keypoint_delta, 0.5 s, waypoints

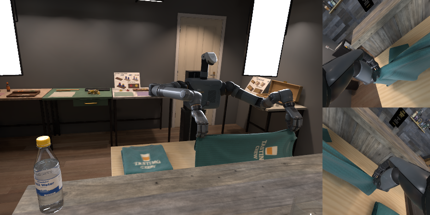R 244 477 1105, 1 100 -3, 23 -3 -97, 0, tips 17 46 120, 25 60 124, 6 60 124, -13 55 121. L 830 477 1242, 1 100 -2, -23 2 97, 0, tips 18 -43 121, 25 -60 124, 6 -61 124, -13 -55 121. Base. Camera 729, 1 28 96, 100 -3 0

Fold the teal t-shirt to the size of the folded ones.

R492536528498499506498500506t504523488i498481492m500492496r500500500 L495536530499499500497500509t503475487i498519492m500509496r500499500 B500500501
